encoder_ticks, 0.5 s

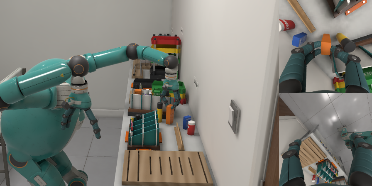R joints 118 146 -66 124 120 -109 -140, 226 -486 215, 0 0 -100, -87 49 0, 126, tips 0 -75 145, 12 74 146, -12 74 146. L joints 124 50 -85 77 -77 86 -160, 598 102 91, 3 -2 -100, -83 56 -3, 21, tips 0 20 145, 12 -18 146, -12 -18 147. Torso joints 372. Base. Camera 437 -1618 754, 0 94 -33, 100 1 2
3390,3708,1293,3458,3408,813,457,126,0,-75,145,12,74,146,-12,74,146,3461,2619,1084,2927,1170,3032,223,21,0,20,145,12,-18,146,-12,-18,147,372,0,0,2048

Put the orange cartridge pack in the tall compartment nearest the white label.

3390,3708,1292,3458,3408,813,457,126,0,-75,145,12,74,146,-12,74,146,3470,2620,1089,2922,1176,3044,221,6,0,10,142,12,-10,144,-12,-10,144,372,0,0,2048
